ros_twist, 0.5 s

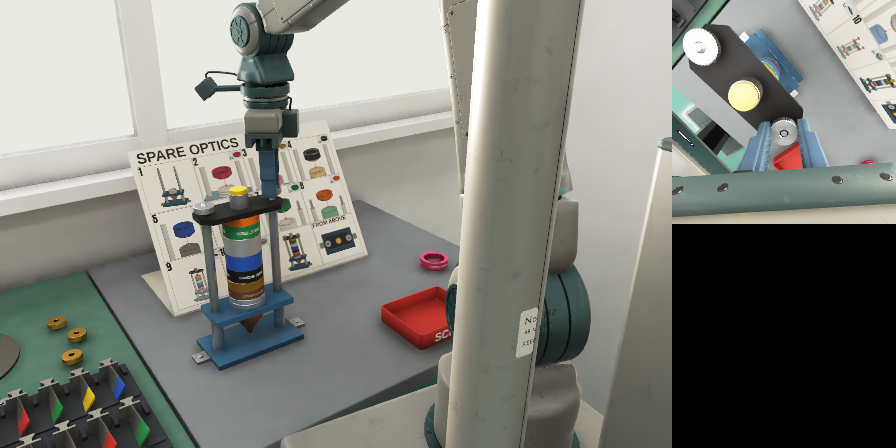R 477 105 256, 0 1 -100, 88 -47 0, 27. Camera -319 378 541, 83 -40 -39, -44 -90 -1

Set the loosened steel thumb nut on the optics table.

twist: {linear: {x: 0.000, y: -0.001, z: 0.000}, angular: {x: 0.01, y: -0.01, z: 2.21}}
gripper: {position: 0.000}
